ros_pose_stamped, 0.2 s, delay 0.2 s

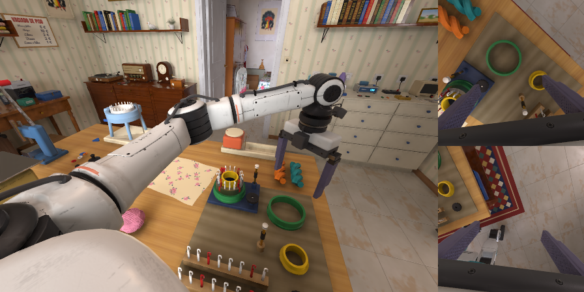R 433 -251 384, 0 0 -100, 0 -100 0, 128. L 571 184 223, 0 0 -100, -22 -97 0, 128. Base. Head 46 32. Camera 133 64 576, 59 61 -52, 72 -70 0
right_pose: {position: {x: 0.4325, y: -0.2509, z: 0.3836}, orientation: {x: -1.000, y: 0.000, z: 0.000, w: 0.000}}
right_gripper: {position: 0.1280}
left_pose: {position: {x: 0.5713, y: 0.1841, z: 0.2227}, orientation: {x: 0.994, y: -0.112, z: 0.000, w: 0.001}}
left_gripper: {position: 0.1280}
base: {forward: 0.0000, left: 0.0000, turn_left: 0.000}
head: {pan: 0.798, tilt: 0.551}

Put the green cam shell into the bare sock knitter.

right_pose: {position: {x: 0.4325, y: -0.2507, z: 0.3836}, orientation: {x: -1.000, y: 0.000, z: 0.000, w: 0.000}}
left_pose: {position: {x: 0.5949, y: 0.1661, z: 0.1818}, orientation: {x: 0.909, y: -0.417, z: 0.003, w: -0.001}}
head: {pan: 0.796, tilt: 0.553}
